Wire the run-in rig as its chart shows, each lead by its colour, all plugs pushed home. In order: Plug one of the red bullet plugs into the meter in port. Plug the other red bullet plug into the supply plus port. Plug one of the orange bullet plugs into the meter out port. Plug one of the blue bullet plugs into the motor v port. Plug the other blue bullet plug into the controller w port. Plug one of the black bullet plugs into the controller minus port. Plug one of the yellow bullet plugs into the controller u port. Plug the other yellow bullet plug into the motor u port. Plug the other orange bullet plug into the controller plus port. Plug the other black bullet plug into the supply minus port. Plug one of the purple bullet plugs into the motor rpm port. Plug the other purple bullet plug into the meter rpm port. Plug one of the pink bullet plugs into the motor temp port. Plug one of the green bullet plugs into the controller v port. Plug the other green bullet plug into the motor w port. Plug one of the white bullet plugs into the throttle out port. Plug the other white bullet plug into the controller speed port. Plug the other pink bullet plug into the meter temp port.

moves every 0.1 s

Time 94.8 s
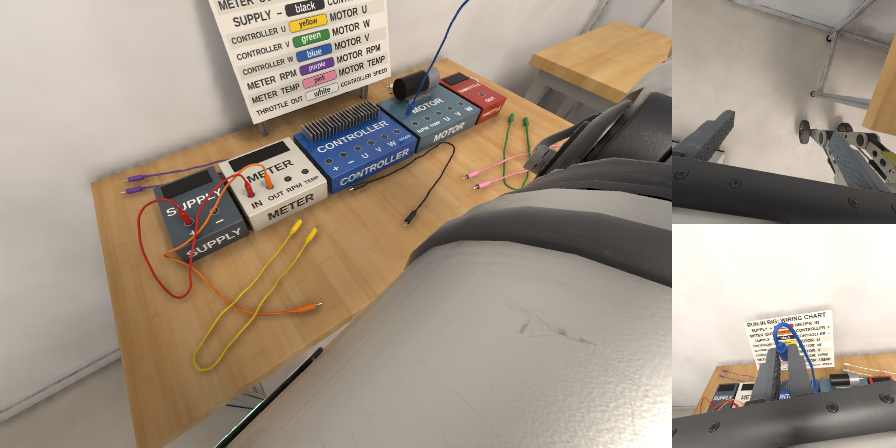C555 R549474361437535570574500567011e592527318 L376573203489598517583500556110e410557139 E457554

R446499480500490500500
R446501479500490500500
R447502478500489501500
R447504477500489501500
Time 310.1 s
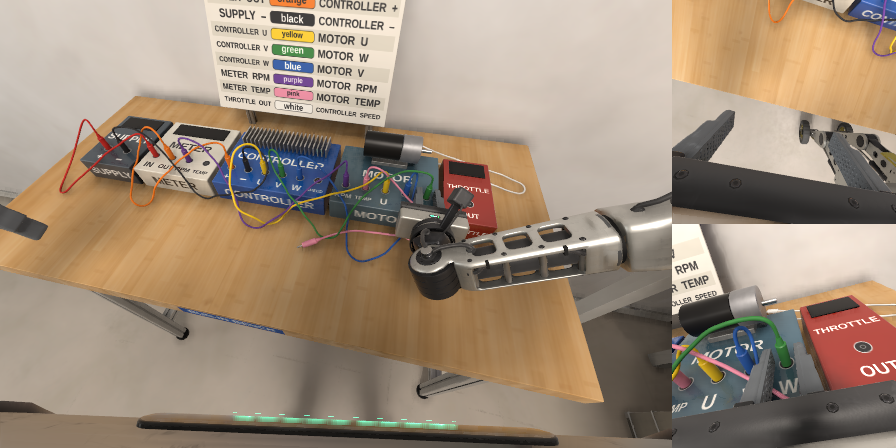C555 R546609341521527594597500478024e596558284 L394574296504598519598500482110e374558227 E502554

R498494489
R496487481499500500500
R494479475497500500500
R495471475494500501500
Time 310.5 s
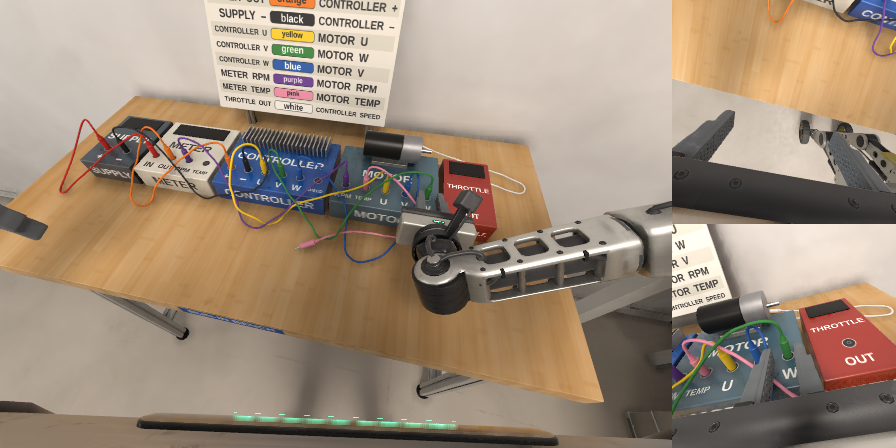C555 R544603334521529593598500478024e598557283 L394574296504598519598500482110e374558227 E502554

R496464479491500502500e510482500
R496461483489500503500e509477502
R496463486488500503500e507479501
R498470489490500502500e505481501
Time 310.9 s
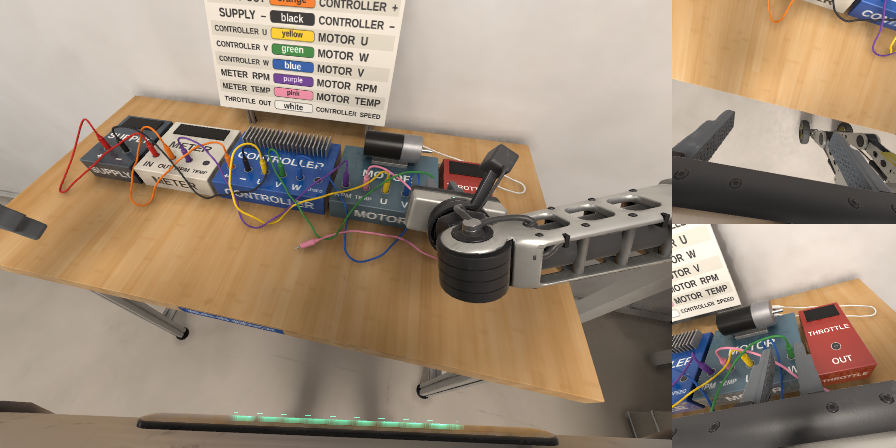C555 R542588326519544588598500478024e602549283 L394574296504598519598500482110e374558227 E502554

R499479492493500501500
R499488495496500501500
hold
R500499500
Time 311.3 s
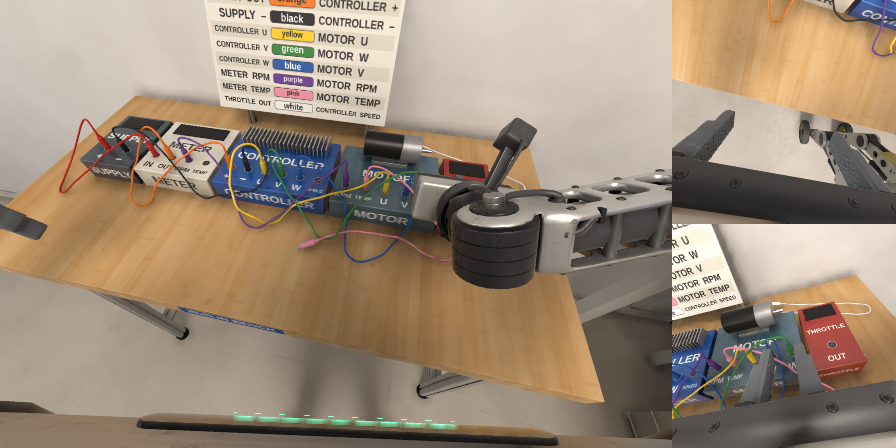C555 R542581323518550584598500478024e603545283 L394574296504598519598500482110e373558227 E502554

hold
hold
B500500505
B500500517
B500500534
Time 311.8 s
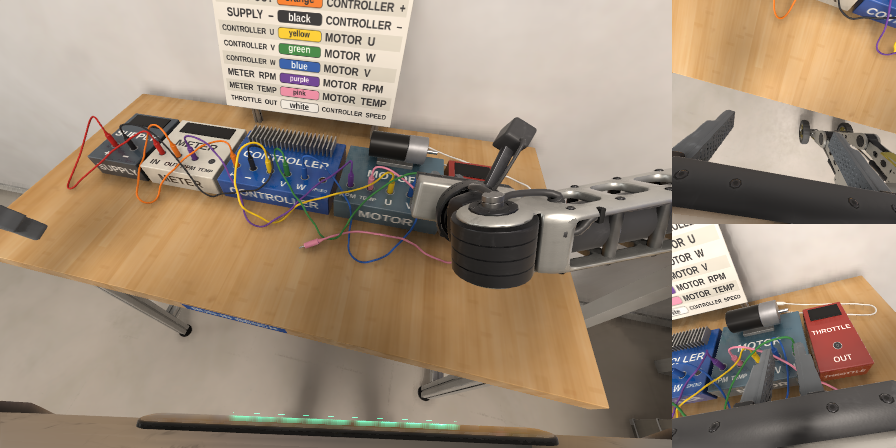C555 R542581323518550584598500478024e603545282 L394574296504598519598500482110e373558228 E502554

R499500500 L499500499 B500500549
B500500560
R499500500 L499500499 B500500567
B500500568
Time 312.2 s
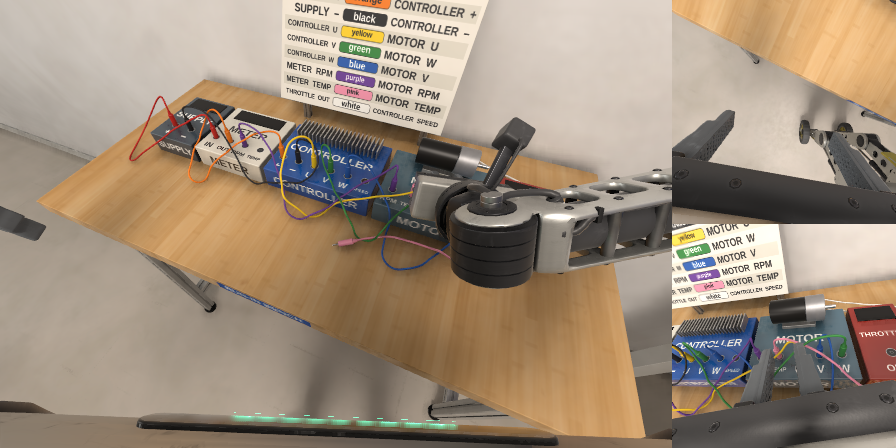C555 R541581323519550584598500478024e604545281 L394574296504598519598500482110e374558230 E502554

B500500565
B500500556
B500500544
B500500529
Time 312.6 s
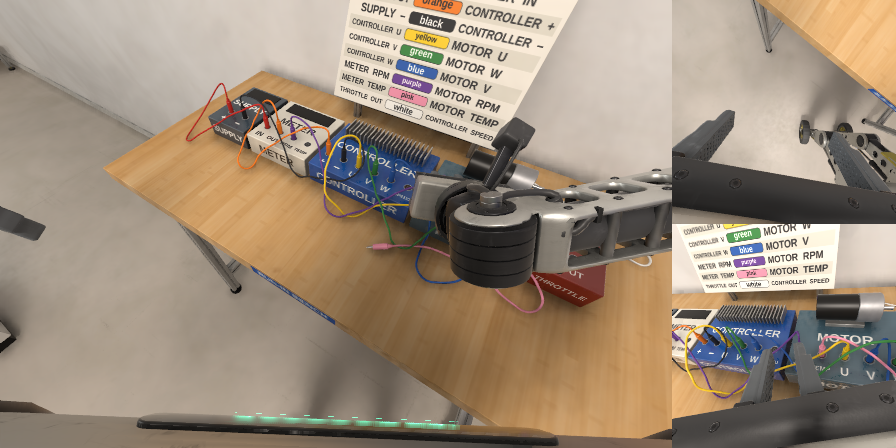C555 R541581323519550584598500478024e603545283 L394574296504598520598500482110e374558228 E502554

R501500500 L501500501 B500500513
R502500500
L501500501
hold
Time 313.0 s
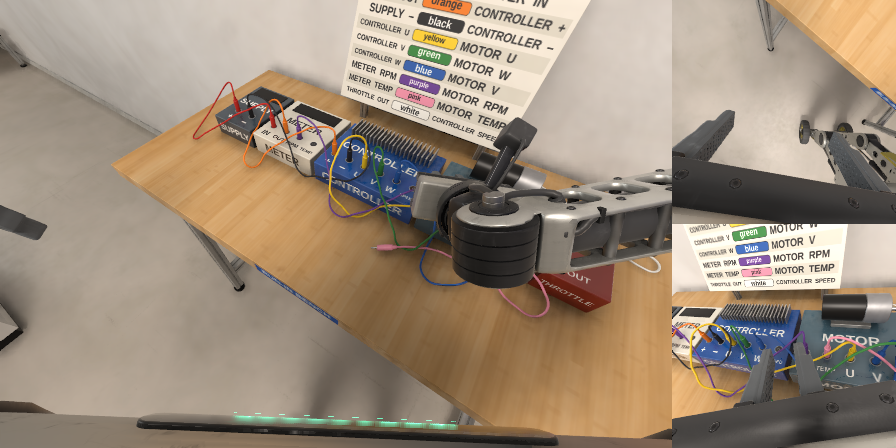C555 R542581323519550584598500478024e603545283 L394574296504598519598500482110e373558227 E502554

hold
hold
R504500501498503500500
R509500503496506501500
R514501505493510502500
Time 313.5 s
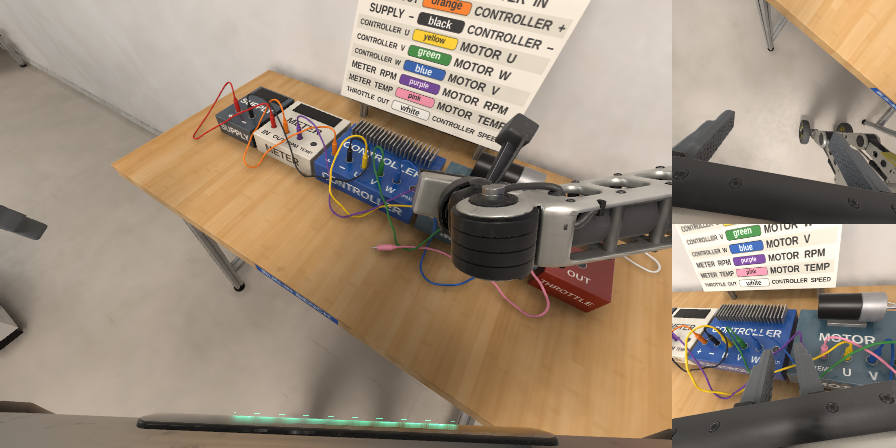C555 R544581324522553582597500474024e603545283 L394574296504598519598500482110e374558227 E502554

R518501505490513503500
R519500506489514504500
R520500506490515505500
R521500506490515505500
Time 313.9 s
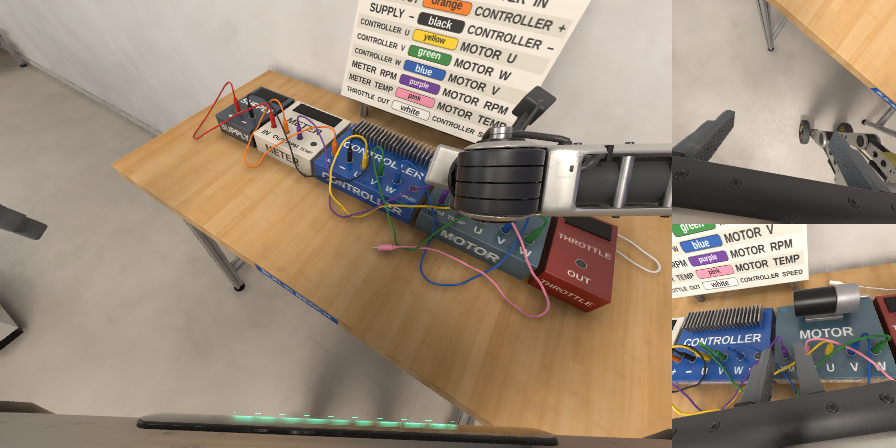C555 R552582326534565568589501455024e605544282 L394574296504598519598500482110e374558227 E502554

R520501505490515506500e506494496
R519500506490515507500
R520500506491515507500
R520500506491515507500
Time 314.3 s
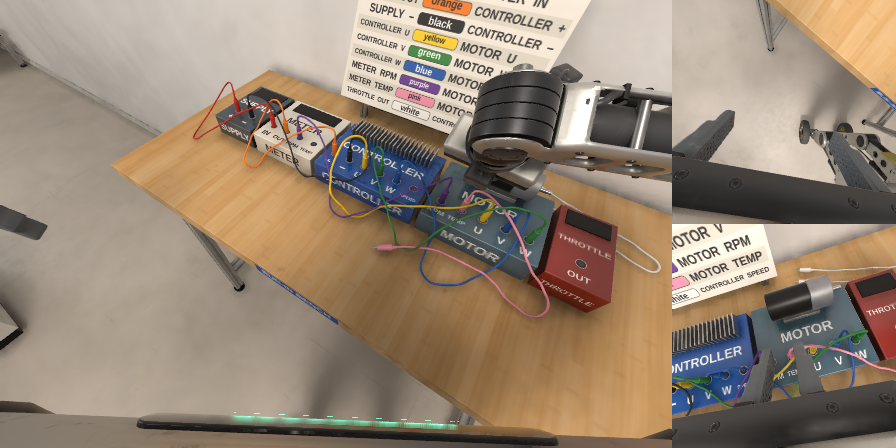C555 R560582329540578549577501436024e607542280 L394574296504598519598500482110e374558227 E502554

R520501506491515507500
R520501507492515508500
R520501507493515509500
R520501507493515509500
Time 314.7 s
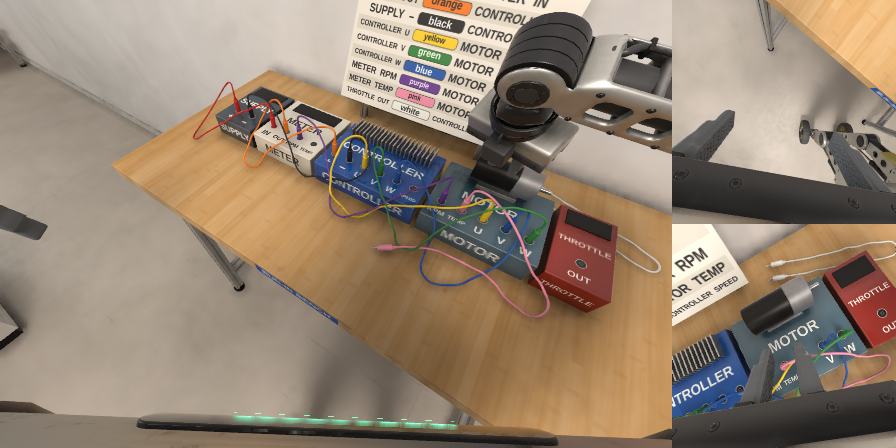C555 R569582332538587530561500420024e609541278 L394574296504598519598500482110e374558227 E502554

R520502508494515509500
R520502508494515510500
R519502508495515510500
R519502508496515510500
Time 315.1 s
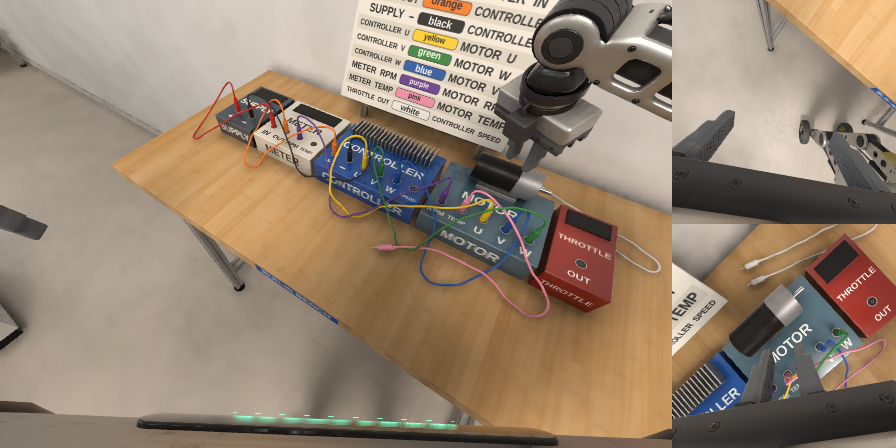C555 R577583335530594514541500409024e611541276 L394574296504598519598500482110e374558227 E502554

R520502509496515511500
R521502509496515511500
R520502510497515511500e503497497
R520501510498515511500
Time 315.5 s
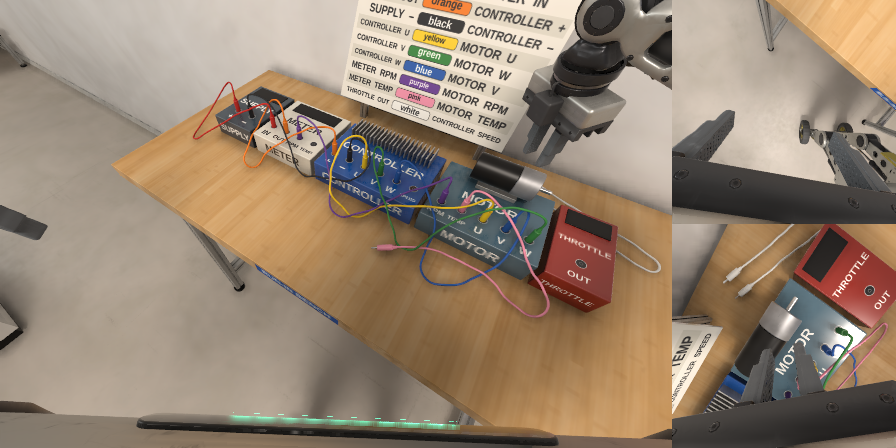C555 R585584338518598504522500403024e612541275 L394574296504598519598500482110e373558227 E502554

R520501511499515511500
R520502511500515511500
R520502511500515511500
R519501511501515511500
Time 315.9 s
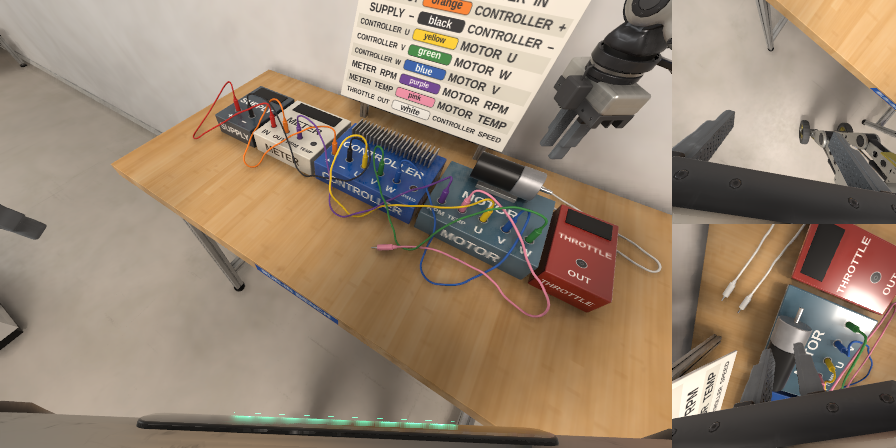C555 R595584343499600500497500400024e612541274 L394574296504598519598500482110e373558227 E502554

R519501511501515511500
R520501512502515511500
R520501512503515511500
R520501513503515511500
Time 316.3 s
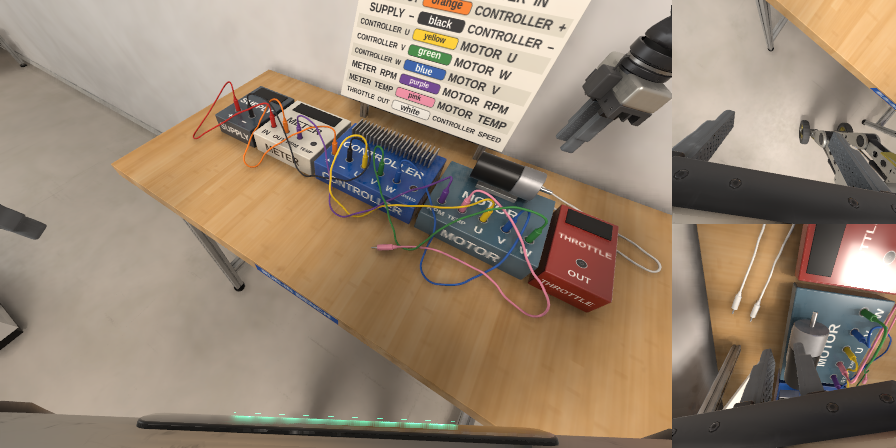C555 R603585348482598505475500403024e612542274 L394574296504598519598500482110e373558227 E502554

R520501513504515511500
R518503513505515510500
R517507511505515510500
R516511510505514510500
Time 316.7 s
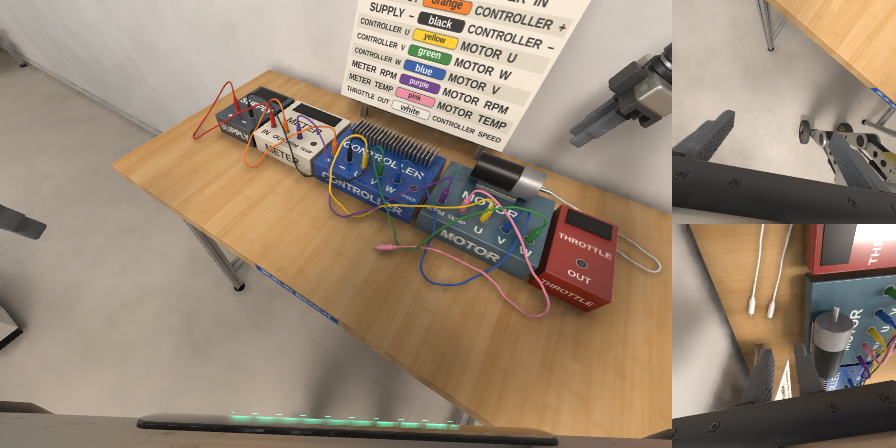C555 R611586354469594516454500411024e611543275 L394574296504598519598500482110e373558227 E502554

R514516510505514509500
R511521509506514508500
R508526507506513508500
R506530506507513507500
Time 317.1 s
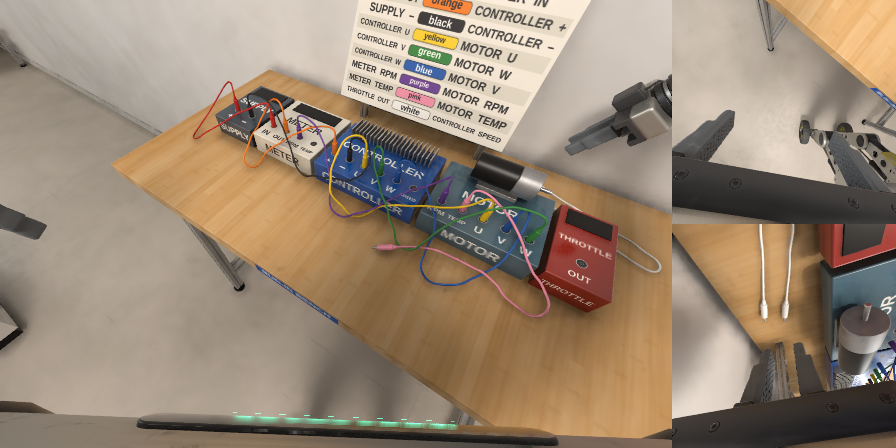C555 R616595357462587531437500422024e612548273 L394574296504598519598500482110e373558227 E502554

R505534505507513507500
R504536504507512506500
R504535504506511506500e500515489
R502528503505509505500e499512492
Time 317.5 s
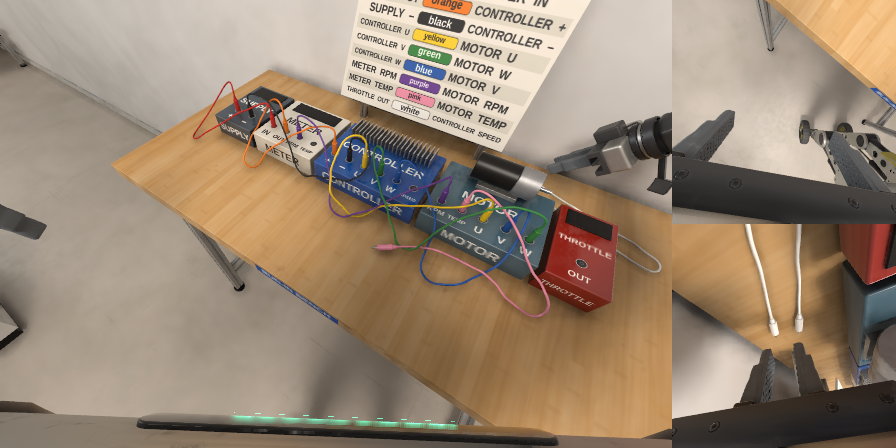C555 R618610359461580546424500435024e613556268 L394574296504598519598500482110e373558227 E502554

R502520502504507503500
R501510501
R500503501501501500500
hold
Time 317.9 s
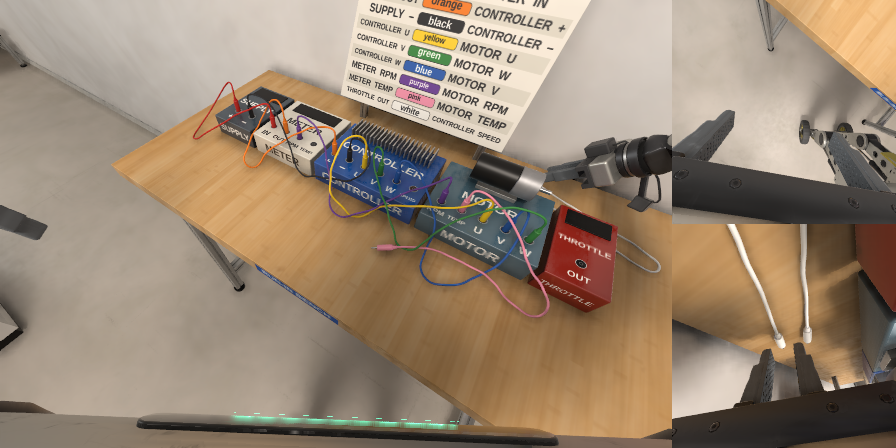C555 R618615360462577551420500440024e612559266 L394574296504598519598500482110e373558227 E502554

hold
R498503505500501500500
R495507511
R492509515
